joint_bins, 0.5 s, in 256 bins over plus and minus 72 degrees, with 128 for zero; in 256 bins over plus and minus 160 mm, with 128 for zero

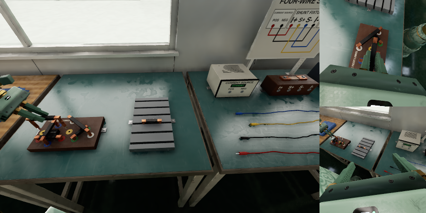R joints 75 76 -15 139 -97 90 -13, 364 -211 415, 55 60 -58, 78 -61 11, 110. L joints -24 72 39 81 -102 113 -127, 358 541 128, 21 -62 -75, -95 -32 -1, 15. Torso joints 299. Base. Camera 159 23 517, 68 19 -71, 28 -96 0

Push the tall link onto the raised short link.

128 128 128 128 128 128 128 255 129 128 124 126 129 125 127 0 128 128 128 128
